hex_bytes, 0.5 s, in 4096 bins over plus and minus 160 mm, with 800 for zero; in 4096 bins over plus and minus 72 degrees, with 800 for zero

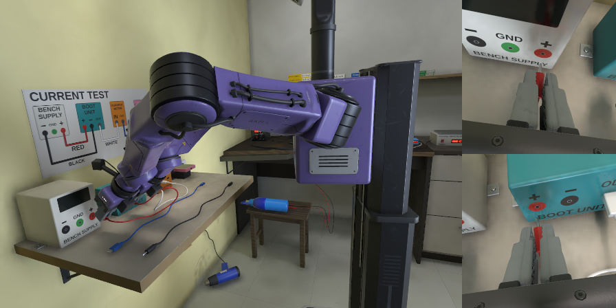R -336 299 775, -68 67 30, 40 0 92, 10. L -381 300 675, -68 67 30, 40 0 92, 10. Base. Camera 360, -1 22 98, 100 7 0

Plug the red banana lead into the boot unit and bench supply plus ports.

8368098377F97FD7FFFFF8388088327FF7FF80AFFF800800800
